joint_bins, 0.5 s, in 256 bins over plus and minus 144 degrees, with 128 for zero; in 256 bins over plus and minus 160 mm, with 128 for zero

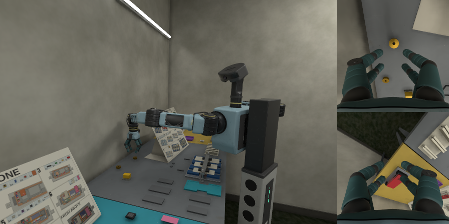R joints 78 117 -72 127 93 -84 -53, 314 -479 160, 16 -7 -99, 43 90 0, 34, tips 19 -25 131, 19 25 131, -19 25 131, -19 -25 131. L joints 96 41 -108 59 101 -79 48, 597 331 76, 2 0 -100, -86 -51 -1, 40, tips 19 28 131, 19 -28 131, -19 -28 131, -19 29 132. Torso joints 643. Base. Camera -434 984 521, 72 -68 -15, -69 -73 2

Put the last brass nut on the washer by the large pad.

128 128 128 128 128 128 128 77 128 128 128 128 128 128 128 128 128 128 128 128 128 128 128 128 128 128 127 91 128 128 128 128 128 128 128 128 128 128 128 128 128 128 128 128
